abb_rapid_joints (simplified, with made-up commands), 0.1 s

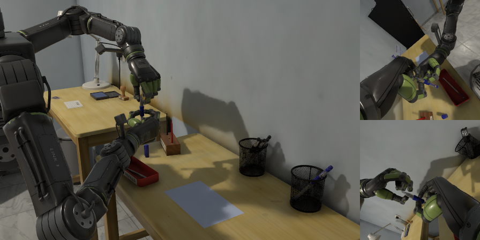R joints 4 44 -43 126 104 17 27, 402 -44 199, 24 94 25, 97 -25 -3, 2, tips 19 33 107, 20 55 108, 6 45 63, -10 43 56, -22 42 51. L joints 107 26 -102 105 114 -43 -16, 400 -54 225, 1 -5 -100, -4 100 -5, 12, tips 17 -28 106, 17 -66 108, 6 -43 74, -10 -40 65, -22 -40 58. Torso joints 362. Base. Camera -32 -1092 564, 45 83 -33, 88 -48 -2
T_ROB_R: MoveAbsJ [4.2,43.6,-43.4,126.0,104.1,17.2,27.2], v10, fine, tool0;
T_ROB_R: g_MoveTo 2.1;
T_ROB_R: Set_thumb [19.1,33.0,107.3];
T_ROB_R: Set_index [19.6,54.9,108.5];
T_ROB_R: Set_middle [6.4,45.3,63.0];
T_ROB_R: Set_ring [-9.8,42.8,55.7];
T_ROB_R: Set_little [-21.8,41.9,50.7];
T_ROB_L: MoveAbsJ [106.8,25.9,-101.9,105.1,113.7,-42.9,-16.4], v10, fine, tool0;
T_ROB_L: g_MoveTo 12.0;
T_ROB_L: Set_thumb [17.2,-27.7,106.5];
T_ROB_L: Set_index [17.3,-66.3,108.1];
T_ROB_L: Set_middle [6.4,-43.2,73.9];
T_ROB_L: Set_ring [-10.0,-40.0,65.3];
T_ROB_L: Set_little [-21.8,-39.7,58.0];
Set_torso [362.4];
Set_base [0.0,0.0,0.0];

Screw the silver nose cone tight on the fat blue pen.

T_ROB_R: MoveAbsJ [3.7,41.6,-46.9,127.7,110.6,27.2,15.4], v150, fine, tool0;
T_ROB_R: g_MoveTo 0.0;
T_ROB_R: Set_thumb [20.0,41.0,103.3];
T_ROB_R: Set_index [20.6,46.1,102.9];
T_ROB_R: Set_middle [6.4,45.3,63.1];
T_ROB_R: Set_ring [-10.1,43.3,55.9];
T_ROB_R: Set_little [-21.4,42.0,50.7];
T_ROB_L: MoveAbsJ [115.7,24.7,-111.2,111.2,101.6,-33.6,10.4], v400, fine, tool0;
T_ROB_L: Set_thumb [16.8,-27.6,106.1];
T_ROB_L: Set_index [17.2,-66.0,108.0];
T_ROB_L: Set_middle [6.3,-43.9,73.4];
T_ROB_L: Set_ring [-10.0,-40.0,65.6];
T_ROB_L: Set_little [-21.6,-39.7,58.2];
Set_torso [363.7];
Set_base [-0.1,0.2,0.0];
